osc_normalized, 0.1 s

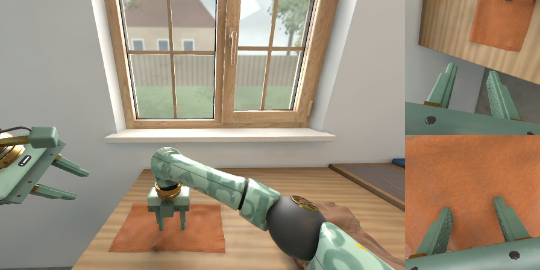R 591 93 794, 0 0 -100, 3 -100 0, 54. L 533 283 983, 55 -20 -81, -83 0 -57, 40. Base. Head 0 17. Camera 280 0 1175, 95 0 -30, 0 -100 0

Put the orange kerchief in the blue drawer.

[0.000, -0.005, -0.008, 0.000, 0.000, 0.000, 0.02, 0.000, 0.000, 0.000, 0.000, 0.000, 0.000, 0.28, 0.000, 0.000, 0.000, 0.000, 0.000]
